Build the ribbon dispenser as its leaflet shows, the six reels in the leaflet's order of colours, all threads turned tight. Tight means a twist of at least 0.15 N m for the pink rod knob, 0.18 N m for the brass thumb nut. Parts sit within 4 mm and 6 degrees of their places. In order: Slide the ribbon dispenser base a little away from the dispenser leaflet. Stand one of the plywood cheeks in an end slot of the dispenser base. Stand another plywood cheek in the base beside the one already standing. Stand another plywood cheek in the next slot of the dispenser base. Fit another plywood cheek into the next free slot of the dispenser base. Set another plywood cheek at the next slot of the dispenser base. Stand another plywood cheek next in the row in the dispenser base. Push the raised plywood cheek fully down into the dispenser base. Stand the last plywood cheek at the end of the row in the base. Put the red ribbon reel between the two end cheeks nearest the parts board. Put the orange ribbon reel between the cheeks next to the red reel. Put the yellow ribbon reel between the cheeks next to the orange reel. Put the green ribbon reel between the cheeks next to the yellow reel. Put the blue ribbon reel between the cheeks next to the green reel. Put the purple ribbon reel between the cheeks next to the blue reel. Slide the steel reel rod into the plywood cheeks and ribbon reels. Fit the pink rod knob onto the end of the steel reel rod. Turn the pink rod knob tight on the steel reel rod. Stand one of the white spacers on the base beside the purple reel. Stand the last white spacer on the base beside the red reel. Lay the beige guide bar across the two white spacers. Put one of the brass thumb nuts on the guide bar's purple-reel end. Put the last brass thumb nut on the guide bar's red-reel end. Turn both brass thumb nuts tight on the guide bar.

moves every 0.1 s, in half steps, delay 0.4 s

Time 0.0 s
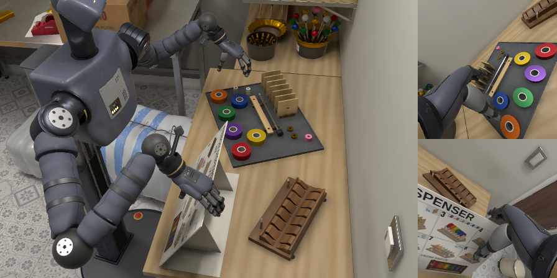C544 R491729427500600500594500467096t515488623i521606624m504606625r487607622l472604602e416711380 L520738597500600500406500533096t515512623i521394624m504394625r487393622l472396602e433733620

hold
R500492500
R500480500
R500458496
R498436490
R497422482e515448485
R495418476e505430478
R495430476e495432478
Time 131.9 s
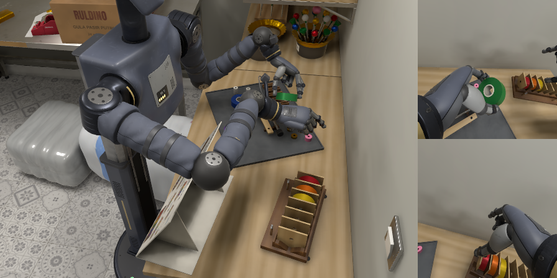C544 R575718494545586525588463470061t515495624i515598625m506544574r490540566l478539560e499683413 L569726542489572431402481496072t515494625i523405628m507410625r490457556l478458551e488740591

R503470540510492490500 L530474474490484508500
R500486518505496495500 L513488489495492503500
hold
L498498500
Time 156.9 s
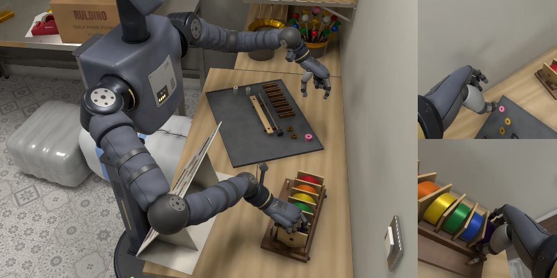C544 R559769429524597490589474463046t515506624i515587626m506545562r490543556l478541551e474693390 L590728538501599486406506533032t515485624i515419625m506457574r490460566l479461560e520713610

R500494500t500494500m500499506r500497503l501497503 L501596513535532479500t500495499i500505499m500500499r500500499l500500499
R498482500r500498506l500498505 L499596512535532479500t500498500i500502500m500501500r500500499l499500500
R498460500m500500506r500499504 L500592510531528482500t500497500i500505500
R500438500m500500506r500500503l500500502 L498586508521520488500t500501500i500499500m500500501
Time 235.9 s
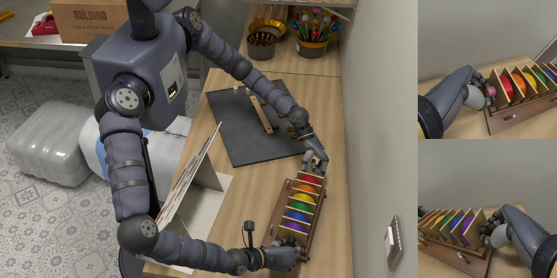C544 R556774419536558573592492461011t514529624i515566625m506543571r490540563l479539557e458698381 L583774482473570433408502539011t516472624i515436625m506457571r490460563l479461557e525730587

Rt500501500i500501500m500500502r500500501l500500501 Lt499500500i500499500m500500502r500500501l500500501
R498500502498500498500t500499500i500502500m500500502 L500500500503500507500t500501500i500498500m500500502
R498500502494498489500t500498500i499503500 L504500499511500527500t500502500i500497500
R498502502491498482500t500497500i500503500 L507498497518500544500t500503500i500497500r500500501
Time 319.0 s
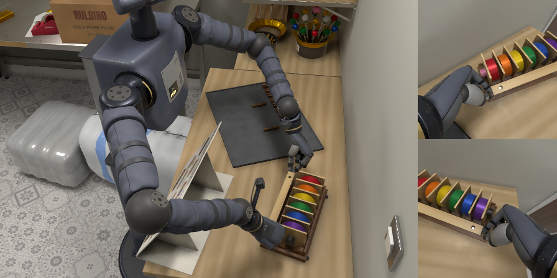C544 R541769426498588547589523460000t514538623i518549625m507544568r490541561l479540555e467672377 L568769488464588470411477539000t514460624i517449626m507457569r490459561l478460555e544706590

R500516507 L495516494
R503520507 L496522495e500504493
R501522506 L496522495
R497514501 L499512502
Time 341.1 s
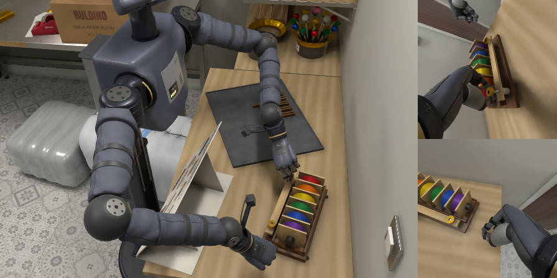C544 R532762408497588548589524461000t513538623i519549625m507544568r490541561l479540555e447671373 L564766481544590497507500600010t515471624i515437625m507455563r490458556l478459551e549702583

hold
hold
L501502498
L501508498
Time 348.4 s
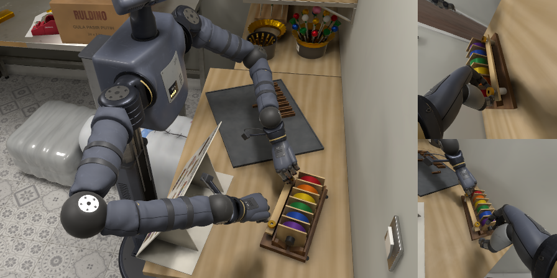C544 R526741424504597522586485549024t515520624i516573626m507544574r490540566l479539560e436669373 L564770481544590497507500600010t515471624i515437625m507455563r490458556l478459551e540715585

R519526518486450478500 L501502506500548500500
R523532516487450477500 L502502504500538500500
R525538513487450477500 L502500504500526500500t501489497i502510497r500499500
R526542511484450477500 L501500503t500496499i501503499
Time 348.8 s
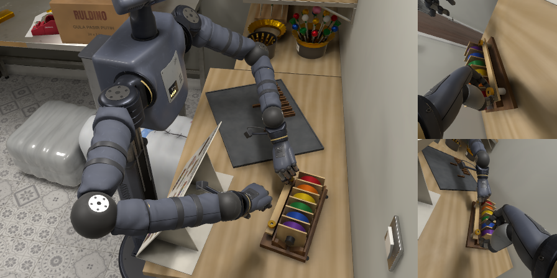C544 R528741428513598515560480578023t515520624i515573626m507544574r490540566l479539560e442669373 L564771481543590491521500598010t515471624i515437625m507455563r490458556l478459551e543711586

R528542512484450477500 L499500502500504500500t500501500i500499500r500501500
R527542514486450478500e556522514 L499498502t500502500i500498500r500501500
R527542514486452478500e556522517 L499498502502498501500t500504500i500497500
R526542511486454478500e551524518 L500500500502488501500t500504500i500497500
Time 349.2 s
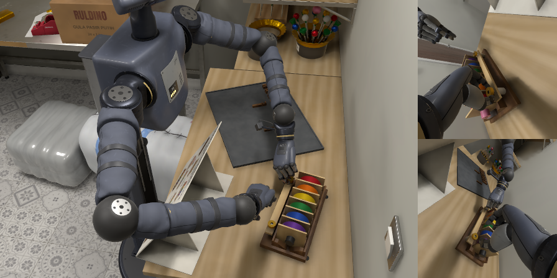C544 R533748432524596512524482595023t515520624i515573626m507544574r490540566l479539560e452674374 L564771481539589479548500588010t515471624i515436625m507455563r490458556l478459551e549701585

R523542509489458480500e545526519 L499500497502474501500
R515536506493472488500 L498500496500456500500i500498500m500501502r500500501l500501501
R508530503496488495500 L498498496500444500500m500501505r500502503l501502503
R503524499t499499501 L498498496498434499500m500500506r500501506l501502505
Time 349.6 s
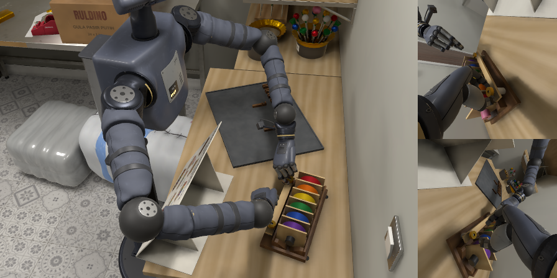C544 R540756434535593513486491599023t515520624i515573626m507544574r490540566l479539560e464679377 L564771481539590479549500587014t515473624i515433625m507455563r490458556l478459551e549700585

R501512498499500497500t499498501 L500496493498428499500m500500506l500501503
Rt499497501 L503498495498438499500m500501506r500500503l500500502
R499500497500500500500 L502498497501466498500r500500502l500500502
Rt500496501 L501500498501490498500m500501503r500500502
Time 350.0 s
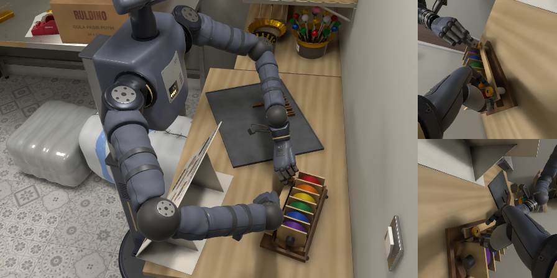C544 R543764436540590516465499593020t516523624i515573626m507544574r490540566l479539560e471684380 L564771481542590491522499598018t515476624i515431625m507456565r491459558l478460552e544709586

Lm500500502
Rt500495501 L500500500r500500502l500500502
Rt500494500 Lr500500502
L498500499
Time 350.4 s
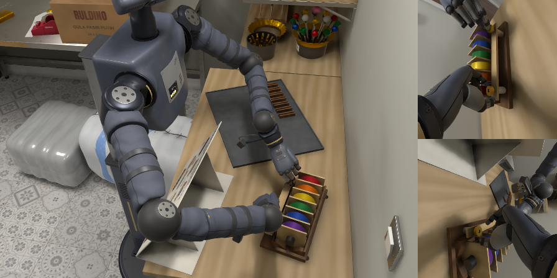C544 R543766436541590516464500593020t515524624i515573626m507544574r490540566l479539560e471685380 L564771481543590508482500598018t515476624i515430625m507457572r491460563l478461556e536721581

Rt500494500 Ll501500501
R501500498
Rt500493501 L498502499
hold
Rt500493501
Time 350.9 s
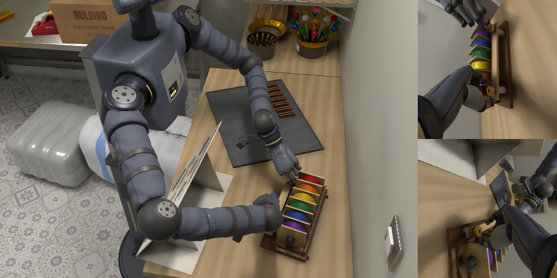C544 R543766436541590516464499593020t515523624i515573626m507544574r490540566l479539560e471685380 L564771481543590508481500598017t515476624i515430625m507457574r491460566l478461559e536721581

Rt500492501
Rt500492500
Rt500493500i500498499
R501510496
R500518493i500498500
R500524493499502502500
R500524493t500493501
R502518494
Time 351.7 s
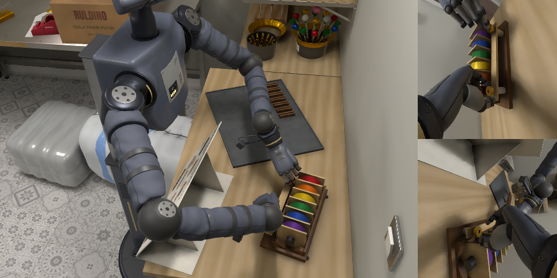C544 R543766436541590516464499593021t515522624i515573626m507544574r490540566l479539560e471685380 L564771481543590508481500598017t515476624i515430625m507457574r491460566l479461559e536722581

Rt498494501
Rt497495501
hold
Rt496496501
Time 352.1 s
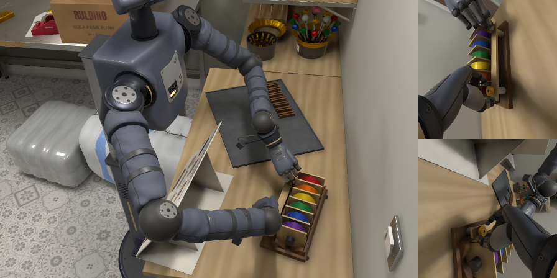C544 R543770435541590515465500594021t516522624i515571626m507544574r490540566l479539560e471687381 L564771481543590508481500598017t515476624i515430625m507457574r491460566l479461559e536722581

R504500501
Rt495497500
Rt495497500 Le481520499
L501500498e461540497
Rt495497500 Le450548492
Rt494498500 Le446548490
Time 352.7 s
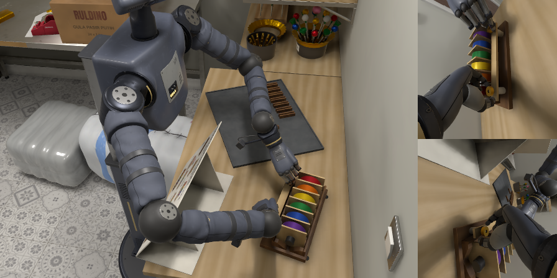C544 R542771435540590515465500594022t517521625i515571626m507544574r490540566l479539560e471687381 L564771481543590508481500598017t515476624i515430625m507457574r491460566l479461559e536722581

Le444546486
Le442544482
Rt494498499 Le441540479
L502502501e460526485
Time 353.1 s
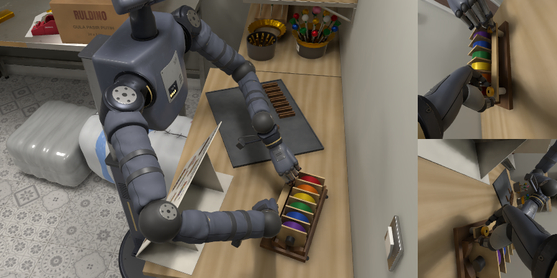C544 R542771435540590515465500594021t517521625i515571626m507544574r490540566l479539560e471687381 L564771481543590508481500598017t515476624i515430625m507457574r491460566l479461559e530728580

Le485510494
Rt494498500
Rt493499500
hold
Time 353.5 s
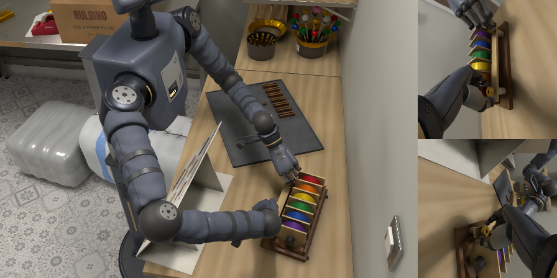C544 R542771435540590515465500594021t516522625i515571626m507544574r490540566l479539560e471687381 L564771481543590508481500598017t515476624i515430625m507457574r491460566l479461559e518737576

hold
Re516482501
Re523468501
R507498505e525462503
Re524466504
Re527466506
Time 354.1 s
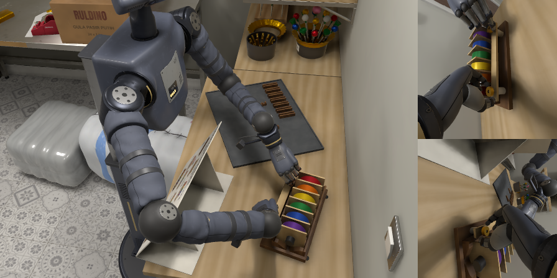C544 R542771434540590515466500594020t515522624i515571626m507544574r490540566l479539560e471687381 L564771481543590508481500598017t515476624i515430625m507457574r491460566l479461559e516739575

Re530464509
Rt494499499e529466510
hold
hold
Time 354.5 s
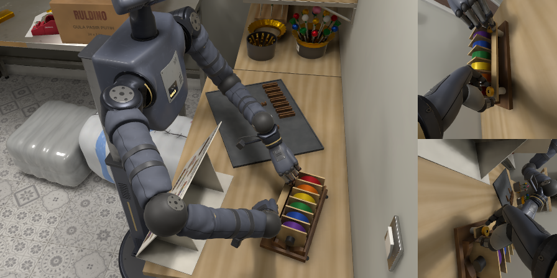C544 R542771435540590515466500594020t515522624i515571626m507544574r490540566l479539560e476680381 L564771481543590508481500598017t515476624i515430625m507457574r491460566l479461559e516739575

hold
hold
Rt493499500
Rt496502500i500495500 Lt501497500i500504500
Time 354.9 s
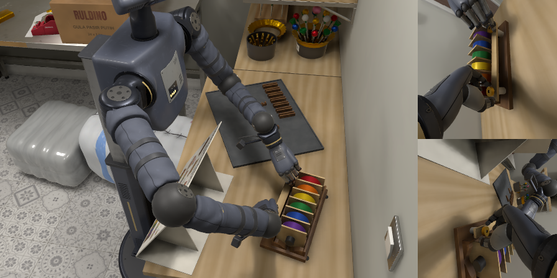C544 R542771435540590515466500594020t515522624i515571626m507544574r490540566l479539560e480674383 L564771481543590508481500598017t515476624i515430625m507457574r491460566l479461559e516739575

R507496507499498497500t499510501i500494500 L501500503t501496500i500505500
R509494508t499510500i500494500 Lt500496500i500505500
R507496507t500504500i500494500e502506501 L501500503500502500500t500497501i500501500
R503498507500502500500t501504499i501495499e492510497 L501500503500506500500t500497500
R499500504500512500500t501511497i502489497m500500497r500500497l500500498e481512492 L501500503500520500500t500496500
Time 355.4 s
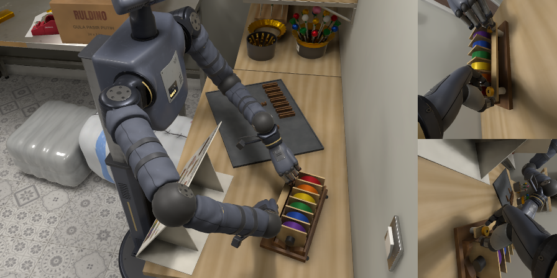C544 R543771434541590515466500594019t516523624i515569626m507544574r490540566l479539560e480674383 L564771481543590508481500598015t515475624i515432626m507457574r491460566l479461559e516739575

R498500503500522500500i501491497l501500497 L499498504499536502500t500498499i500506499
R497500505500532500500t501513496i501491497m500500497e470508487 L500500507499554502500t500491498i501513497m500500498r499500498l500500499
R497500505500542500500t502514496i501490497m500500497r500500497l501501497e464510485 L500500507500566500500t501484495i503520494m500500497r500500497l500500497
R497498505501548498500t503516495i502488496m500500497 L502500508500570500500t501479492i504524491m500500497
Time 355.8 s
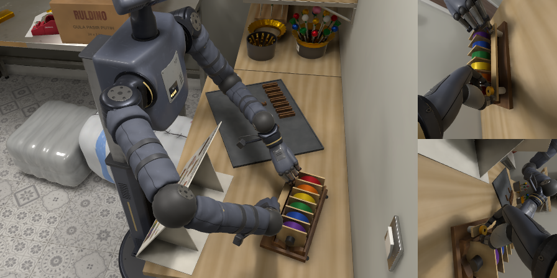C544 R544770436542590514467501594011t515527625i516563626m507544574r490540566l479539560e480675383 L564771481544590507485500599011t515471625i515432626m507457574r491460566l479461559e516738576

R497498505501548498500t503519495i502486496m500500497r500500497l500500498e486488493 L503500507499570502500m500500497r500500497l501500497e551448513
R497498508500546500500t504520494i503484495m500500497r500500497l500500498 L504498505499566502500t501479493i504523492m500500497r500500497l501499498
R496498509502542501500t504522493i503482494m500500497l500500498 L504498505500560500500m500500497l501499498
R497498508502534501500t505525491i503480492m500500497r500501497l500501498 L504498505500552500500t500479493m500500497r500500497l500500498
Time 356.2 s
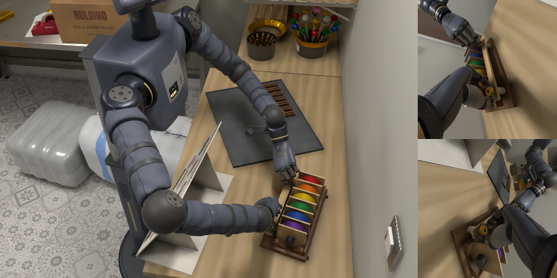C544 R544771436544590503492501600010t513529624i515562625m507544570r490540562l479540556e474677380 L564771481543590489526499597009t516469624i515435626m507457572r490460564l479461557e526730584

R495498507500526500500t504519494i502486495 L502498504499542502500t500484495i503517495l500500498
R497498505500514500500t501507499i501495499m500500501r500500501l500500501 L502498501499524502500t500495499i501506499m500500501r499500500l500500501
R497498505500502500500t500499500i500501500 L499500502500504500500t500501500i499499500r500500502
R495498504500480500500t500498500i500503500 L496500499501478498500t500502500i499498500
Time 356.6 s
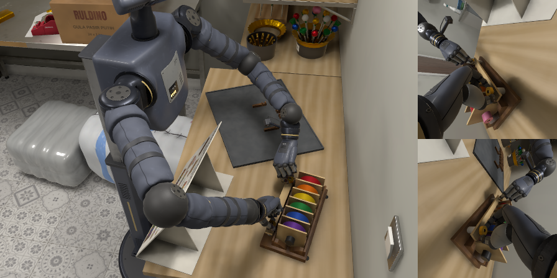C544 R544771436543590490524500597009t513529624i516561625m507544567r491540559l479540553e476671381 L564771482533590472566499575008t517469624i516435625m507457568r490460561l479460555e535721584

R494500501499460502500t501498500i500504500e442562475 L495500497501456498500t500503499i499497499
R496500492497440501500t501499499i500505500e445574482 L495500497500438500500t500504500i500497500
R500498490500428500500t503505499i500498500m499499507r499500507l500499506e475564497 L496500495500428500500t499496501i500501500m499500505r499500505l500501504
R503498492500430500500t502510498i500495499r499500506l500499505 L496500495500432500500t499493499i501509498r499500504e458540498
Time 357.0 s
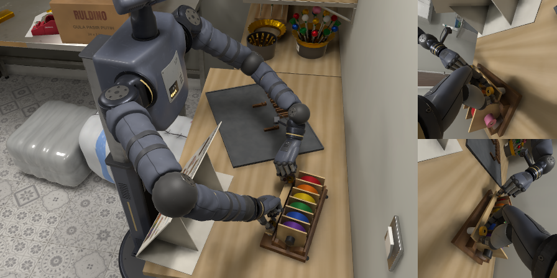C544 R544770436543589487530500595013t512525625i516561625m507544567r491540559l479540554e481666383 L564771482529590468574500567010t516470624i515433626m507457569r490460561l479460555e537720582

R502500497500440500500t502517497i501488497m500500503r500500502l500500502 L499498494497442501500t499498500i500504500r500500504
R501500498500464500500t503522493i503481493m500500497r500500497l501501497 L499500497498466499500t500499500i500501500
R499500502502490501500t502523493i504479492m500500497l501501497 L500498500500492500500t501490497i500508498m500500499r500500499
R498500503500514500500m500500497r500500497l501501498 L501500503500520500500t502480494i502517495m500500497r500500497l501500498
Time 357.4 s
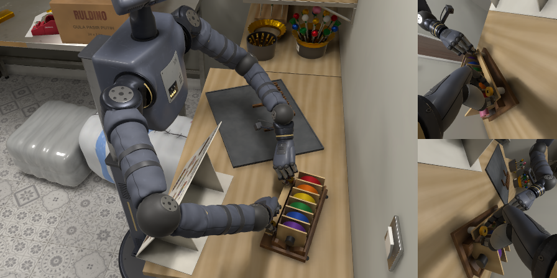C544 R544770436544590506486500599013t514526624i516564625m506543570r490540563l479539557e472679380 L564771482541590484537499593012t516471625i515431626m506457571r490460564l479461557e533723586

R497500505500532500500m500500497r500500497l500500498 L501500506500542500500t502476491i503522492
R497500505500546500500m500500497l500500498 L501498506500560500500m500500497r500500497l501500497
R498502506500554500500m500500497r500501497l500500498e488474492 L503500507500572500500t502478492m500500497r500500497l501500497e545456494
R498502506500558500500 L504500505502580501500m500500497r500500497
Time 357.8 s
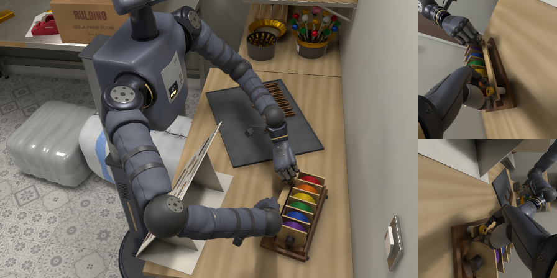C544 R544770436542589515467500594009t515529624i517563625m506543570r490540562l479540556e475683381 L564771481542590491520500598009t515470624i515434625m506457573r490460565l479461559e527729584

R499500509500558500500t506523492i501481493m500500497r500501498l500501498 L504500505500586500500m500500497r500500497l500500498
R500500507502548501500 L504498505499580502500m500500497r500500497l500500498
R501500506502536501500t508524492i501483493m500501498r500501498l500501498 L502498504499568502500
R499500504500520500500 L499498502499540502500m500500497r500499498l500499498
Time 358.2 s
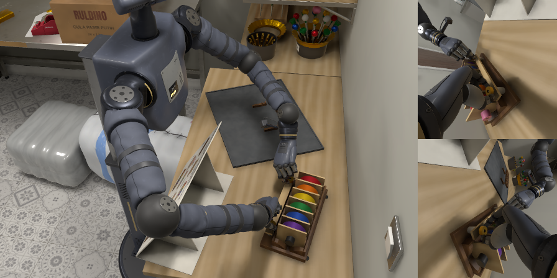C544 R544770436545590499501500600008t512529624i518562625m506543566r490541559l479540553e471680379 L564771482535590474561499579007t516468624i515435625m506457569r490460562l479461555e535721585

L497498501500516500500
Ri502483494m500501499r499502499
Lm500499499r499499499l500499499
Rt506519495i501487496r500501500 Lt501483495i503516495
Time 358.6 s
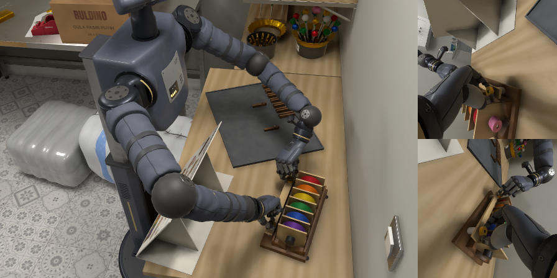C544 R544770436542590486532500595009t512528624i517561624m506544564r490542557l478541551e481666383 L565771482516590459593500537007t516468624i515435625m506457566r491460559l479461553e542716575

R498500503t502506499i500495499r500499500 L497498501500498500500t500494499i501505499r500500499
R495500504500496500500t500499500i500501500m500499501 L499498502500494500500t500501500i500499500m500501501r501501501l500501501
R497500505500486500500t500498500i501502500r500499500 L497500501500472500500t500502500i500498500
R496500502500474500500t501497500i501503500 L496500499501448498500t500503500i500497500
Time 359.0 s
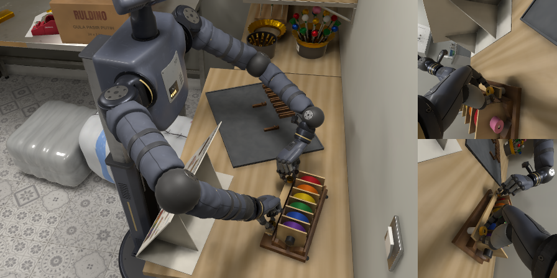C544 R544770436542590486533500594010t513528624i517561625m506545563r490543556l478542551e483664384 L565771482515590459594500534008t516468624i515435625m506456563r490459557l479460552e543716573

R497500498498460499500t501498500i500504500e433576474 L494500498501428498500t500503500i500497500
R498500492498450499500i500502500 L495500497498420499500
R500498493500444500500 L495500497498420499500i500498500
R502500494500442500500t503507500i498500501m500499511r500498510l501498509e504536508 L496498495498422499500t499496500i500503500m500500510r499500508l501501507
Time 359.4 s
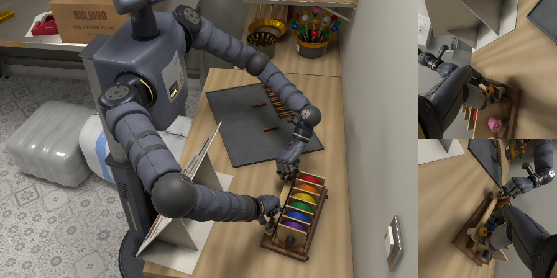C544 R544770437543590488526500596015t511524625i517562625m506544563r490542556l478542551e481666383 L565771482520590462588500547011t516471624i515433625m506457564r491460558l478460552e542716575

R502500497500448500500t503508500i498499501 L497498493497430501500t499495500i500505500
R504498498500458500500t502508500i498498501 L499498494497442501500
R500498500500474500500t501504499i500498499 L501500498500466500500t500499500i500505500
R499500502500492500500t501510497i501492497m500501499r500501499l500500499 L500500500501490498500t501493498i501507498m500499500
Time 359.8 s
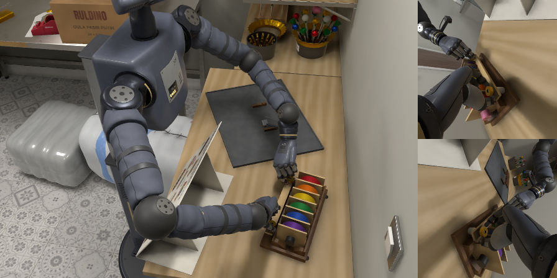C544 R543770436544590504490501599017t512523625i517565625m506544564r490542556l478541551e470681379 L564771482538590479550499587015t516473624i515430625m506457564r491460558l478460553e536719585

R499500504502514501500t502519494i503484494m500500497r500500497l500500497 L501500503501516498500t502484495i502514496m500500497r500500497l500499498
R499500504502530501500t502525492i503480493 L501500506500540500500t503476491i503521492l501500497e529470510
R498500506500544500500m500500497r500500497l501500497 L503500507500560500500m500500497r500500497l501500497
R497498508498554499500t503524492m500500497r500500497e483472489 L503500507500572500500t502478492i504522492m500500497r500500497l501500497
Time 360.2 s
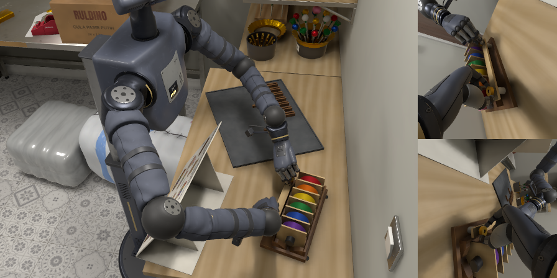C544 R543770436542589515465501594012t515527625i515564625m506543574r490540566l479539560e473684381 L564771481543590492518500598010t515471625i515433626m506457574r490460566l479461559e530726585

R498498506500558500500m500500497l501501498e503458495 L504500508502576501500m500500497r500500497e535466478
R500500507500554500500m500500497r500500497l500500498 L505500506501578503500t501480493m500500497l500500498
R499500509502544501500m500500497l500500498 L504498505499570502500m500500497r500500497l500500498
R499498509503532499500 L501498506497558501500
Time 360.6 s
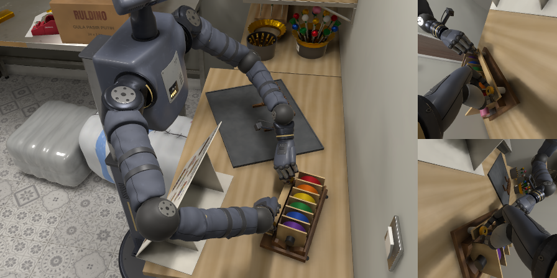C544 R543771436544590505489500599010t514528625i515562625m507544571r490540562l479539556e470683380 L564771482539590479548499588007t516467624i515434625m506457571r490460563l479461557e535721586

R498496506501524498500t504522493i503484494m500500498r500500498l500500498e544452521 L499498504500548500500t501481493i502520493m500500497l500500498
R498498503498516499500t502510498i501493498m500500499r500500499l500500499e525476513 L499498504500530500500t501491498i501509498m500500499r500499500l501500500
R498498503497506501500t500500499i500501500m500500501r500500501l500500501 Lt501500500i500499500m500500502r500500501l500500501
R498498503499490502500t500498500i500502500 L496498502501484498500t500502500i500498500
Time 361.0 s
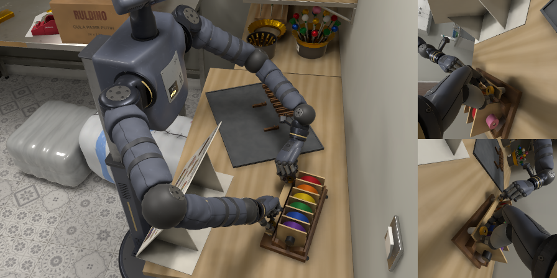C544 R544771436543590490524500597010t514528625i515562625m507544567r490540559l479540554e475672380 L565771482522590463586500552007t516467624i517434625m507457567r490460559l479461554e541716580

R498500503500478500500t500498500i500503500 L494500501501456498500t500502500i500497500m500500502
R498500499500464500500t501498500i500505500e451552479 L494500498501432498500t500503500i500497500
R499498494500452500500i500505500m500500502r500500502l500500502 L493500495500418500500i501497500
R498498492500444500500m500501503l500499504 L495498494500416500500e461532539
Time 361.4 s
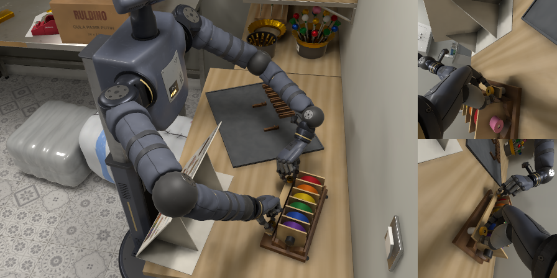C544 R543770436542590486532500595013t514525625i515562625m507544566r491540559l479540553e481666383 L565771482516590459593501537009t515469624i516433625m507457566r490460559l479461554e543714574

R500500493500440500500t500505500i499501501m499500507r500500506l500499505 L495496494498420499500t500499500i499501500m500500505r500500505l500500504e452544520
R501502496500446500500t500507500i499498501 L496498495498428499500t500495500i499510500m500500507r500500506l500500506
R501500498500454500500t500507500 L499500494497440501500t500496499i499503499m500500505l500500504
R500500500500472500500t500501500i500494500m500500501 L501500496500460500500t501488497i501510497m500499500r500499500l500499500
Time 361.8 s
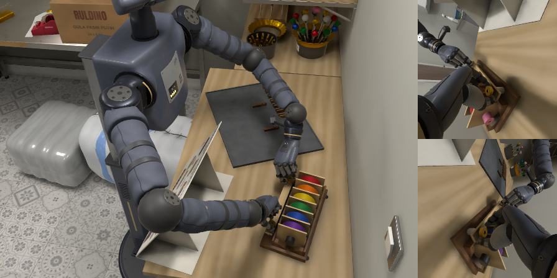C544 R543770436544590499503500600018t515522625i516567625m507544568r491540561l478540555e473675379 L564771482534590473564499577014t515472624i517429625m507457568r490460560l479461554e539717584

R501500503t500504499i500497499 Lt502480493i502516494m500500497r500500497l501500497
R499500504499510502500t500510497i501492497m500500499r499501499l501500499 L501500503500512500500t503477492i503519494m500500497l501499497
R499500504499526502500t501518495i502487495m500500497r500500497l501500497e490488493 L502500504498536499500m500500497r500500497
R498500506500542500500t502520494i503484495 L501500506500556500500t502480493i502518494m500500497r500500497l500500498
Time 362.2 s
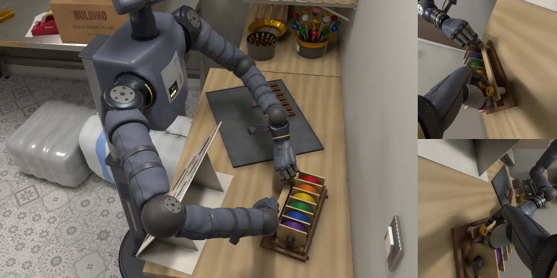C544 R543770436542589515467500594014t515526625i515567626m506543574r491540566l478539559e474682381 L564771481542590491521500598010t515470624i516433625m507457574r490460565l478461559e530726585

R497498505500554500500t503522493i503484495m500500497r500500497e485474490 L501500506500570500500t500486496i500513496m500500497l500500498
R495498507501558498500t504524492i503483494m500500497r500500497l501501497 L503500507500578500500t501484495i501515496m500500497r500500497l500500498e537464482
R496500509503558499500t505524492i503482493m500500497 L504500508500584500500t501482494i503518495m500500497l500499498
R496498509502552501500i502482493m500500497r500500497 L504498505499582502500t501481493i503520493m500500497r499499498l500499498
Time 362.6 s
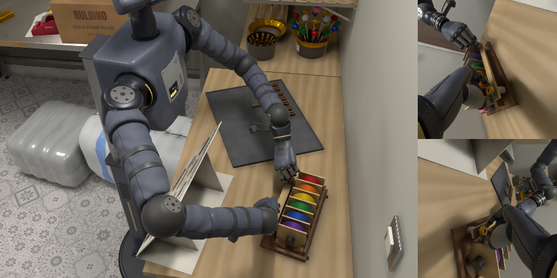C544 R544771436543590510477501597010t514527624i515562624m506544572r490540564l479539558e474682381 L564771482541590485534500594007t516467624i517434625m507456570r491460562l479460556e532724586

R496498509502542501500m500500497r500500497l500500498 L502498504499574502500t501483494i503520494m500500497r499499498l500499498
R495498507500526500500 L501498503499550502500t500489496i502513496l500499498
Rt507525492i503484494m500500497r500501498l500500498 Lt500494498i502508498m500499498r500499499
L496498502500504500500t499494498
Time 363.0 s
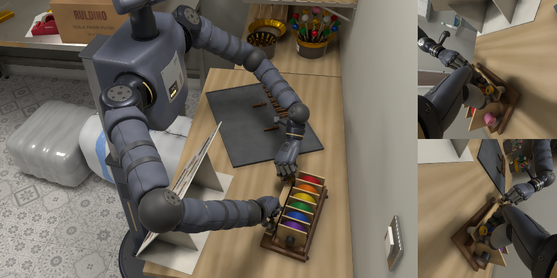C544 R544771436544589492518500598010t513528624i517561624m506544569r491540561l479540555e473675380 L565771482527590466580499560007t516466623i515433625m507456566r491460558l479460553e540717583

Rm500500497r499501499l500501499 Lt499492498m500499499r500498499
Rt506523493i502485495 Lt500490498i501508498
R492498504t503510498i501493498m500501500 Lt500495499i500504499r500499500
Rt500499500i500501500m500500502r501500500l500499500 L496500502500498500500t501500500i500499500r500501501
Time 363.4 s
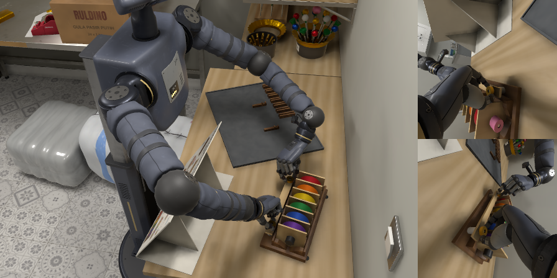C544 R544771436542589485533500595010t513527624i516561624m506544566r491540558l479540552e482665383 L565771482515590459594501535009t516468624i515433625m507456563r490459557l478458551e543715574

R492498504500492500500t500498500i500501500 L494500501500484500500t500502500i500498500
R493498503500484500500t500498500i500502500 L493498500501464498500t500503500i500497500r500501500
R494500501500474500500t501498500i500503500 L494500498501444498500i500498500
R497500498500466500500e443562478 L494500498500432500500i501500500
